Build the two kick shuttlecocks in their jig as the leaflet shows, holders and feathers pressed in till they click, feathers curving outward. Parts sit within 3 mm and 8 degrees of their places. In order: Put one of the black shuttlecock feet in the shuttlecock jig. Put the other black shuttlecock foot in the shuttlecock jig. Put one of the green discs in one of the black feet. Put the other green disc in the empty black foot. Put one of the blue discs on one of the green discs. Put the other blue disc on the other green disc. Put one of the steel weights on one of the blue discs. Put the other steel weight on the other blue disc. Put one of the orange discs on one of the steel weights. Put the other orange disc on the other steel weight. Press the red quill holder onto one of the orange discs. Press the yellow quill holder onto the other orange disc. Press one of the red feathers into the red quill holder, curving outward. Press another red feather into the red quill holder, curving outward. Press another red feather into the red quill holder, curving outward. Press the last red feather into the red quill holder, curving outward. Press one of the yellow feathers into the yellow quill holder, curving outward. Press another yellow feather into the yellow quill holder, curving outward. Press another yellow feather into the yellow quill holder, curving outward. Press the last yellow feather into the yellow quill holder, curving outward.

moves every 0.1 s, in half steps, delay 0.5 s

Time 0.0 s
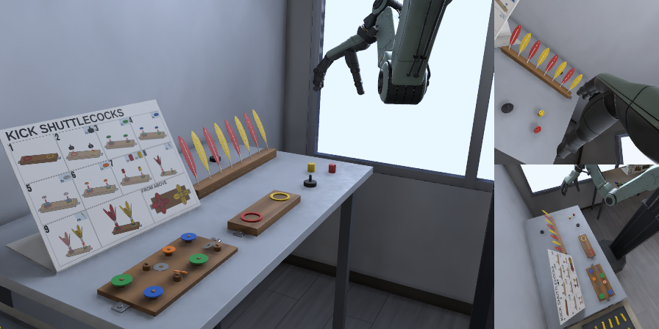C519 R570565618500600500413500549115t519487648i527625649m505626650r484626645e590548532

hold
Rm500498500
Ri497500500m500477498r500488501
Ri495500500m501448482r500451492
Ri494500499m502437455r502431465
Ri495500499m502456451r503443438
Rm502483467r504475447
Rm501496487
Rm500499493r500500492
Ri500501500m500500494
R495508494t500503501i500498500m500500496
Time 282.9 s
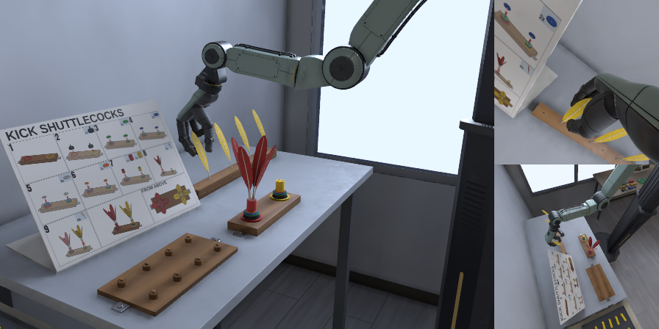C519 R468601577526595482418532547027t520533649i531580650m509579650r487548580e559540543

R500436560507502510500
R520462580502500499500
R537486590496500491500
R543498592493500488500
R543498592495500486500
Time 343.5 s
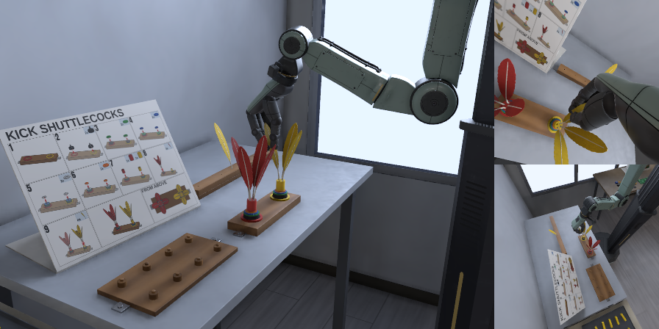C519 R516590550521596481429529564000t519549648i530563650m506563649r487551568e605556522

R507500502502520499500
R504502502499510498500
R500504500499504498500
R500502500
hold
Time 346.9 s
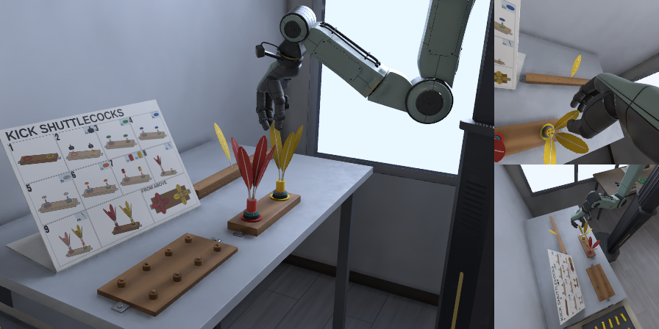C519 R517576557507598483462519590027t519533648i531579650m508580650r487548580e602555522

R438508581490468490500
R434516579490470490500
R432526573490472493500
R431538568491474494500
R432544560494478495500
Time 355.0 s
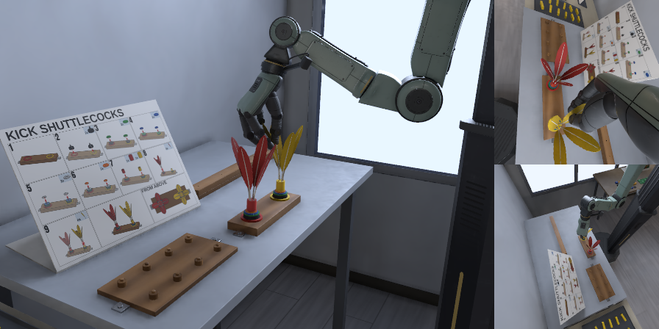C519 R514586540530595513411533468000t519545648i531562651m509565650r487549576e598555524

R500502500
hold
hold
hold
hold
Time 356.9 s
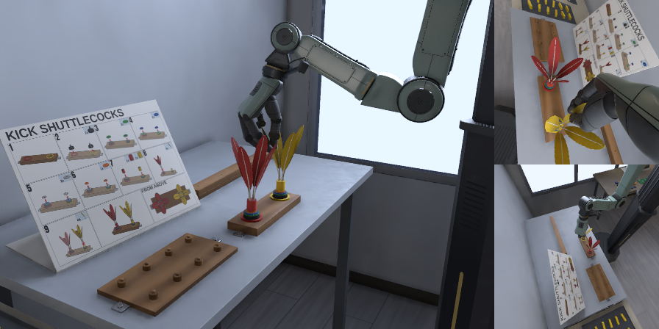C519 R514588542530595506408531476000t519547648i532561650m506563649r487550571e599555524

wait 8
Ri494484493m501487493r500501499
hold
hold
hold
hold
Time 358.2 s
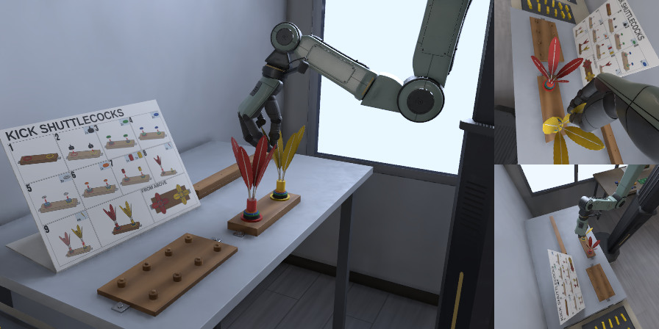C519 R514588542530595506408531476000t519547648i532561650m506563649r487551568e599555524

hold
hold
hold
hold
hold
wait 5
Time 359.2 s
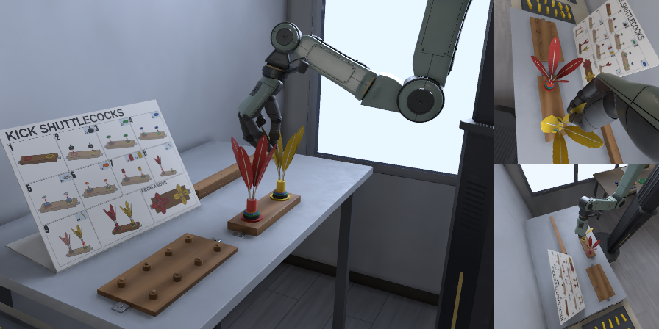C519 R514588542530595506408531476000t520547648i533560650m509563649r487552567e599555524

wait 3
Rt504529487i493484492m498488494
hold
hold
Rt506529487i502484493
hold
R500500497501496502500
R501502494504492502500
R503510498504494502500
R506518501
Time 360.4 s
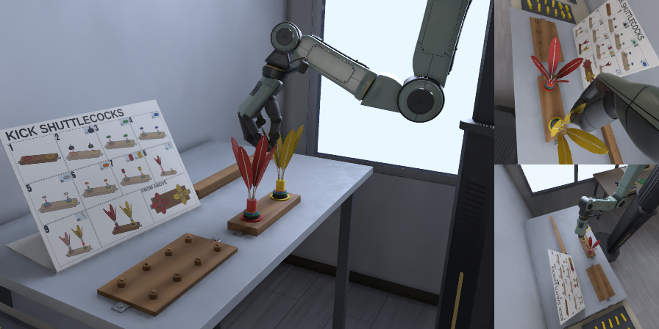C519 R514588542530595506408531476000t518547648i523561649m509562649r487552567e599555524

R507520502
R510526503
R510526503t504529487m498487493
hold
hold
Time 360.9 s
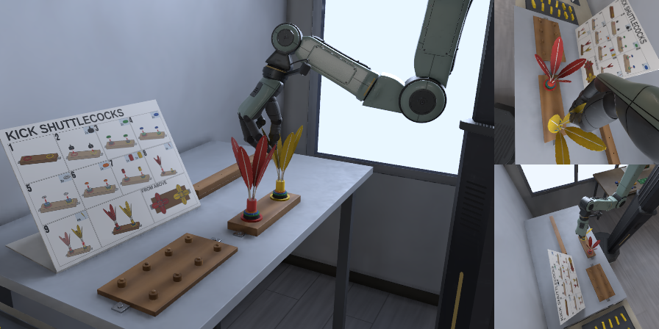C519 R514589541528595510408530473000t519547648i527561650m509563649r487552567e601555523

R508516504
R506508501
R503502500
R500498500
R500494500
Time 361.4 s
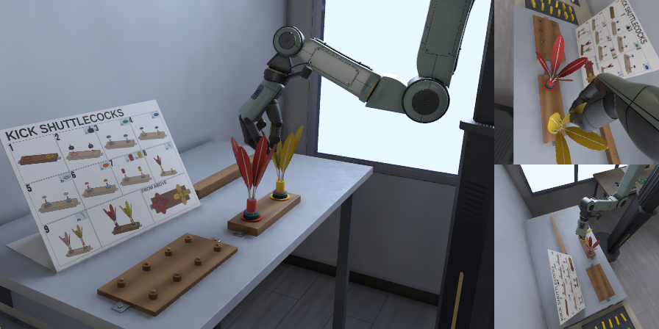C519 R514590541527596510408529473000t519548648i527561650m510562649r487552567e601555523

R499494498
R499496498
R499498498
hold
hold
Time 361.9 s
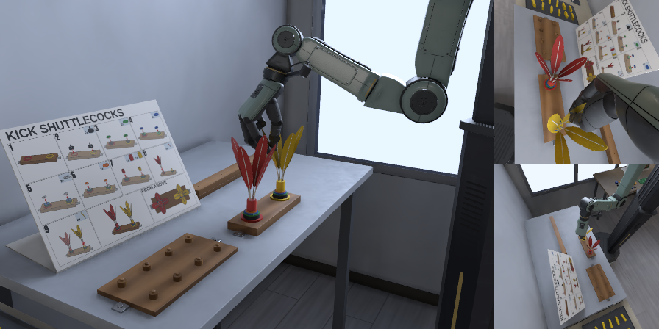C519 R514590541528595509408530473000t519547648i527561650m510562649r487552567e600555523

R498502504497508500500
R497502510496516498500
R498502511497524500500
R498500511500530500500
R498500511500532500500
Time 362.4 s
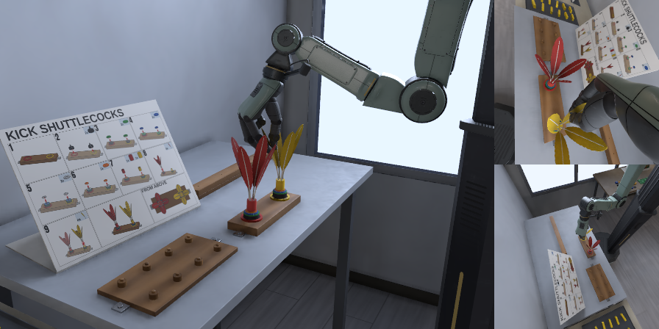C519 R514589541528595509408530473000t519547648i527561650m510562649r487552567e600555524

R498500511501532502500
R500500513503532500500
R501500512500532500500
R501500512500532500500
R501500512502532499500
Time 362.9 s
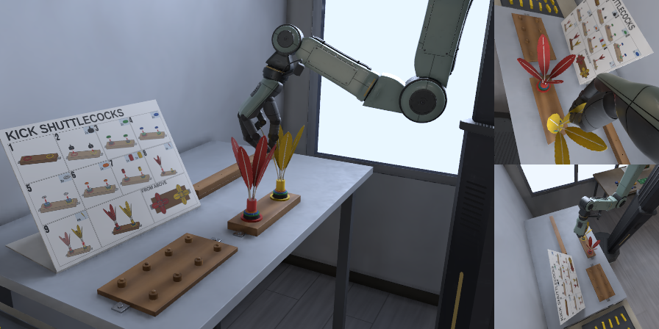C519 R513589543530595501405530492000t519547648i527561650m510562649r487552567e600555524

R501500512502532499500
R504500512500532500500
R504500512500532500500
R504500509503530500500
R505500506502526499500
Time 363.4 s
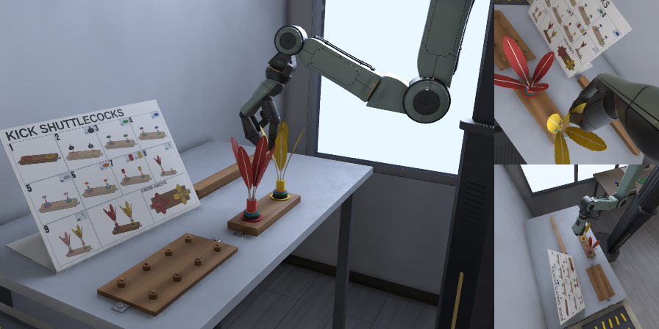C519 R513589546529595492407530522000t519547648i527561650m510562649r487552567e602555523

R504500505500520500500
R501500504
R501502502
R500502500
hold
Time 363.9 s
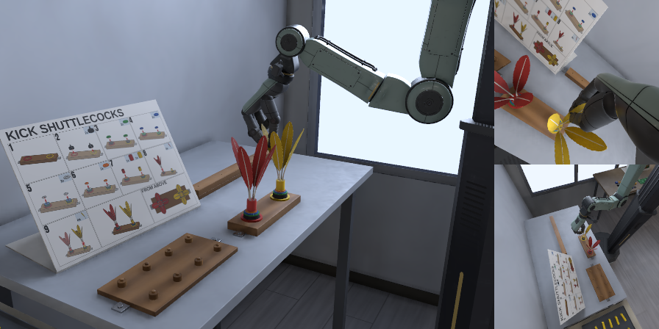C519 R514589549525595485418530549000t519547648i527561650m510562649r487552567e603555523

hold
hold
hold
R499500498
R499502498
R500502500500502500500
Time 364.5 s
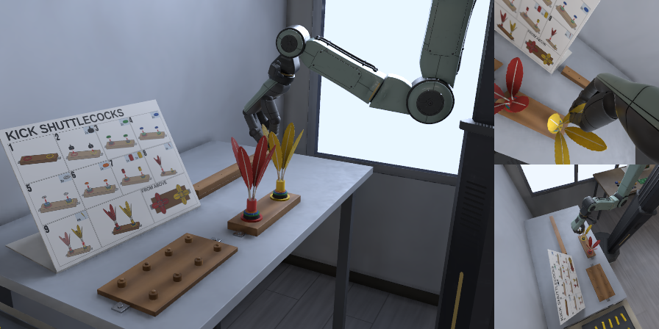C519 R514589549524595483421530554000t519547648i527561650m510562649r487552567e603555522

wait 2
Rt503522492i500487495m497490495
Rt501508498i500496499m499497499
Rt500499500i499500500m501500500
Ri499501500m501501500
Rt500500499i499501499
Rt500500499m500501499
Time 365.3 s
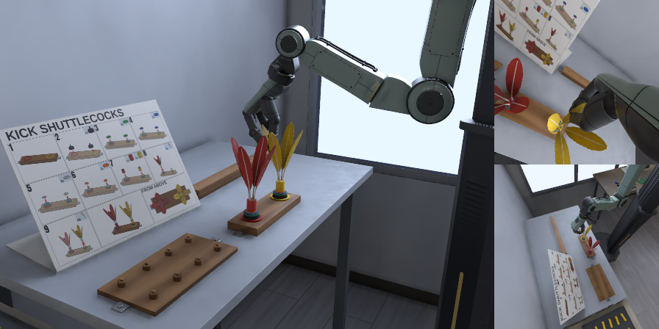C519 R514590549524595483422530554000t519547648i527561650m510562649r487552567e603555522

Rt500498500i499503500m500503500
Rt500493500i500511500m500508499r500498503
Rt500489500i502513500m499511500r500497507
Rt500488500i502513500m499511500r500497508
Rt500489501i502511501m500510501r500499507
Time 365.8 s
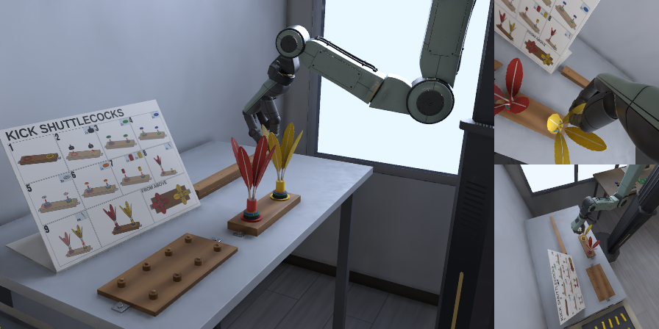C519 R514590549524595483422530554000t519545648i528563650m510564650r487552567e603555522

Rt500494501m499507501r500499505
Rt500498500i501503500
Rt500501500i501501500r500500502
hold
hold
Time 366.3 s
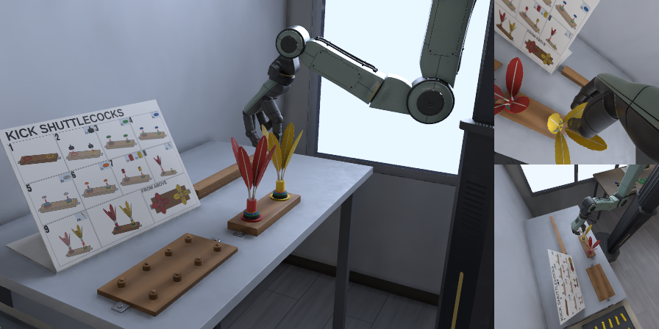C519 R514590549524595483422530554023t519534648i529576650m510576649r487549574e603555522

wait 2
R500496500
R495484504502500503500
R488468507504500505500
R480448513506500508500
R475432516507500510500
R470424517508500511500
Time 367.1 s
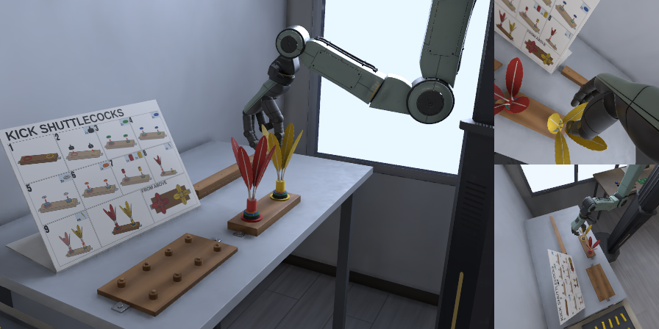C519 R514590549524595483422530554034t519530649i530583650m509583650r487549579e603555522

R470424517508500511500
R471426519506500511500
R473432517507500510500
R480446513506500508500
R486462508504500505500
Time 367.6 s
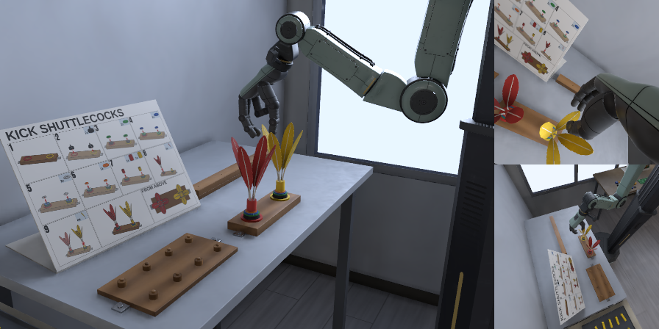C519 R509579552518597487420522556034t519530649i530583650m509583650r487549579e599555524

R494480505
hold
hold
hold
hold
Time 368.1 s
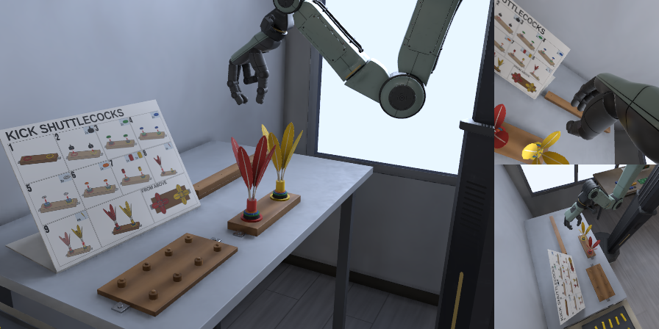C519 R502560557508599493418510557034t519530649i530583650m509583650r487549579e588553527

hold
hold
hold
hold
hold
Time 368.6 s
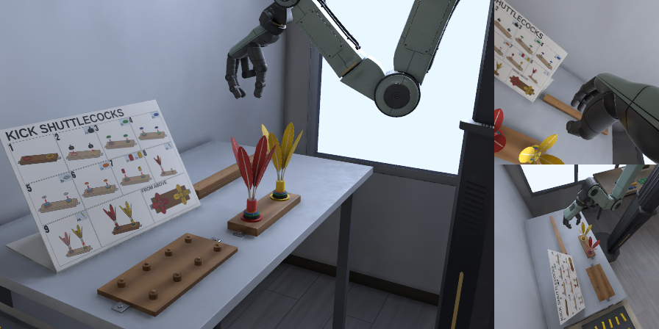C519 R501557557507600494418510557034t519530649i530583650m509583650r487549579e586553528

hold
hold
hold
hold
hold
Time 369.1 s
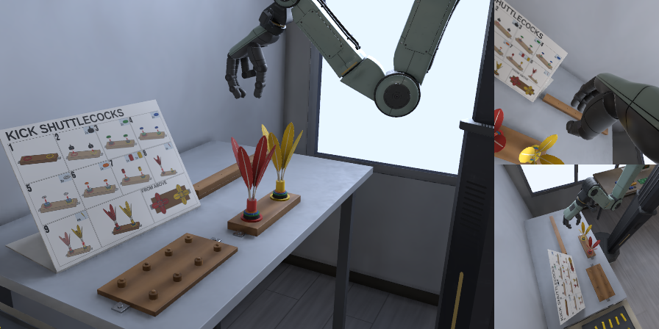C519 R501557557508600494418510557034t519530649i530583650m509583650r487549579e586553528

done
